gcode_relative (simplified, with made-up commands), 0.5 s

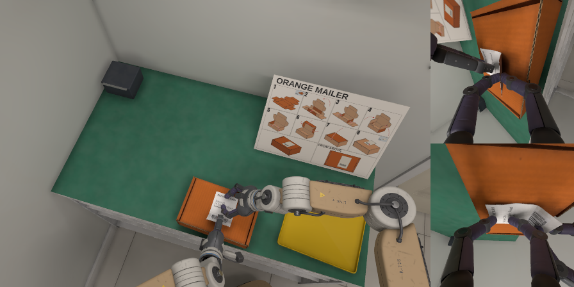R 513 -114 891, 37 41 -83, -76 66 -1, 19, tips 0 -18 146, 0 18 146. L 460 -65 900, 61 -39 -69, -52 46 -72, 0, tips 0 3 144, 0 -7 145. Base. Camera 297 14 1896, 38 -16 -91, -38 -93 0

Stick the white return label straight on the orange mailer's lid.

T1 G91 G1 X0.1 Y0.4 Z-3.3 A-3.6 B-3.8 C0.1 S22.5
T2 G91 G1 X-0.3 Y0.3 Z0.2
